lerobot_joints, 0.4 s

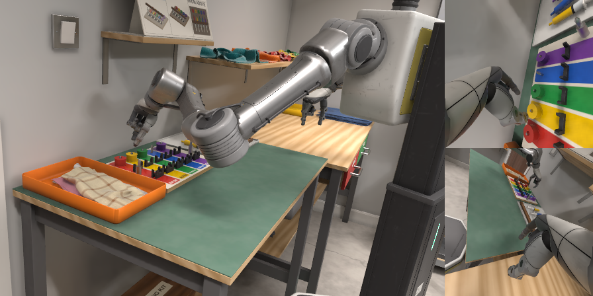R joints 98 80 -143 130 -33 1 99, 408 -222 130, 0 0 -100, 34 94 0, 47, tips 12 8 134, 16 94 136, 7 47 81, -11 43 71. L joints 8 55 -15 113 31 -63 5, 595 477 83, 14 35 -93, -93 37 0, 29, tips 13 -19 134, 16 -82 135, 7 -47 80, -11 -44 71. Torso joints 757. Base. Camera -400 1083 434, 68 -68 -29, -68 -73 11
{"right_j1.pos": 98.3, "right_j2.pos": 80.3, "right_j3.pos": -143.3, "right_j4.pos": 129.5, "right_j5.pos": -32.8, "right_j6.pos": 0.6, "right_j7.pos": 99.3, "right_grip.pos": 45, "right_thumb_x.pos": 11.5, "right_thumb_y.pos": 7.6, "right_thumb_z.pos": 134.2, "right_index_x.pos": 16.3, "right_index_y.pos": 93.8, "right_index_z.pos": 135.7, "right_middle_x.pos": 7.0, "right_middle_y.pos": 46.9, "right_middle_z.pos": 80.5, "right_ring_x.pos": -10.6, "right_ring_y.pos": 43.4, "right_ring_z.pos": 71.2, "left_j1.pos": 7.6, "left_j2.pos": 55.0, "left_j3.pos": -14.7, "left_j4.pos": 113.0, "left_j5.pos": 30.7, "left_j6.pos": -63.4, "left_j7.pos": 4.6, "left_grip.pos": 28, "left_thumb_x.pos": 13.4, "left_thumb_y.pos": -19.5, "left_thumb_z.pos": 134.4, "left_index_x.pos": 16.3, "left_index_y.pos": -82.0, "left_index_z.pos": 135.4, "left_middle_x.pos": 6.5, "left_middle_y.pos": -46.7, "left_middle_z.pos": 80.0, "left_ring_x.pos": -10.7, "left_ring_y.pos": -43.7, "left_ring_z.pos": 71.3, "t1.pos": 757.2, "forward.pos": 0.0, "left.pos": 0.0, "turn_left.pos": 0.0}

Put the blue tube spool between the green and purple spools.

{"right_j1.pos": 98.3, "right_j2.pos": 80.4, "right_j3.pos": -143.3, "right_j4.pos": 129.6, "right_j5.pos": -32.8, "right_j6.pos": 0.5, "right_j7.pos": 99.2, "right_grip.pos": 45, "right_thumb_x.pos": 11.7, "right_thumb_y.pos": 7.5, "right_thumb_z.pos": 134.2, "right_index_x.pos": 16.3, "right_index_y.pos": 93.1, "right_index_z.pos": 135.7, "right_middle_x.pos": 6.6, "right_middle_y.pos": 46.9, "right_middle_z.pos": 80.3, "right_ring_x.pos": -10.6, "right_ring_y.pos": 43.1, "right_ring_z.pos": 71.5, "left_j1.pos": 14.1, "left_j2.pos": 51.9, "left_j3.pos": -19.9, "left_j4.pos": 113.0, "left_j5.pos": 29.7, "left_j6.pos": -66.4, "left_j7.pos": 4.3, "left_grip.pos": 28, "left_thumb_x.pos": 13.3, "left_thumb_y.pos": -18.9, "left_thumb_z.pos": 134.4, "left_index_x.pos": 16.2, "left_index_y.pos": -81.8, "left_index_z.pos": 135.4, "left_middle_x.pos": 6.4, "left_middle_y.pos": -46.8, "left_middle_z.pos": 79.8, "left_ring_x.pos": -10.5, "left_ring_y.pos": -43.5, "left_ring_z.pos": 71.0, "t1.pos": 757.2, "forward.pos": 0.0, "left.pos": -0.1, "turn_left.pos": 0.0}
